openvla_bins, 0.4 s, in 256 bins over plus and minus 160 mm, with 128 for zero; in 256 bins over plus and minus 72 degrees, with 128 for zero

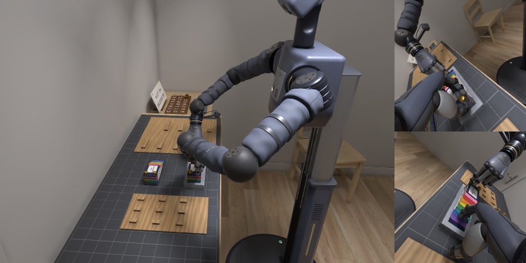R 2 104 1400, -1 89 45, -8 45 -89, 68, tips 15 5 124, 24 88 125, 7 88 126, -10 41 66, -22 39 59. L 6 163 1210, -1 88 47, -28 45 -85, 14, tips 15 -32 124, 24 -61 125, 7 -61 125, -10 -40 66, -21 -39 59. Base. Camera 802, 0 -88 -47

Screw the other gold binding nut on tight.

128 128 128 128 128 128 184 128 128 128 128 128 128 128 128 128 128 128 128 128 128 128 128 128 128 128 128 128 0 128 123 127 127 132 127 128 131 127 128 128 126 128 128 128 128 128 128
